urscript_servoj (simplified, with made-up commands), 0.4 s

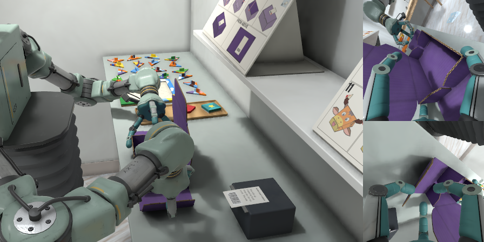R joints 66 58 -67 110 -107 85 110, 458 -202 820, 4 51 -86, -6 86 51, 42, tips 0 -27 131, 26 15 132, -26 15 132. L joints 31 38 -30 107 -98 78 165, 448 67 841, 1 -94 -35, -87 16 -47, 142, tips 0 87 143, 51 -30 152, -79 -45 140. Torso joints 254. Base. Camera 381 -949 1386, 13 89 -44, 99 -14 1
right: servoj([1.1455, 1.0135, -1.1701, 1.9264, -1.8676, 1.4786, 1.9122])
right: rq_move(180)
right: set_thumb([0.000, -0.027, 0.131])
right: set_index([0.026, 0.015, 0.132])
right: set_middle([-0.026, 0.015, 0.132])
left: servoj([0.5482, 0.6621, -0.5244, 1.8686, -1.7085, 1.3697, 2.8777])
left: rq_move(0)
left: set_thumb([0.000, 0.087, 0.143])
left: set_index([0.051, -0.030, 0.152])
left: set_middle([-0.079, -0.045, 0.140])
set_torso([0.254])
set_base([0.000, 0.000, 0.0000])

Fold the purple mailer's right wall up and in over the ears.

right: servoj([1.0835, 0.9801, -1.1127, 1.9686, -1.8295, 1.3653, 1.9754])
right: rq_move(178)
right: set_thumb([0.000, -0.029, 0.134])
right: set_index([0.026, 0.015, 0.133])
right: set_middle([-0.026, 0.015, 0.133])
left: servoj([0.5441, 0.6534, -0.5236, 1.8670, -1.7058, 1.3634, 2.8746])
left: rq_move(27)
left: set_thumb([0.000, 0.083, 0.144])
left: set_index([0.052, -0.030, 0.152])
left: set_middle([-0.073, -0.041, 0.143])
set_base([0.000, 0.000, 0.0004])
